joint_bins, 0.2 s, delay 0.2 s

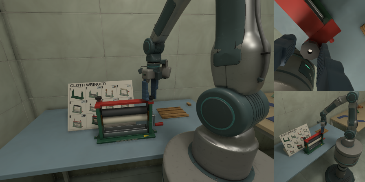R joints -33 4 132 0 44 167, 332 193 235, -1 0 -100, 72 -70 0, 42. Torso joints 197. Base. Camera -294 220 481, 94 8 -33, 8 -100 -2

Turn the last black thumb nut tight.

127 130 125 129 128 54 120 128 128 128 128
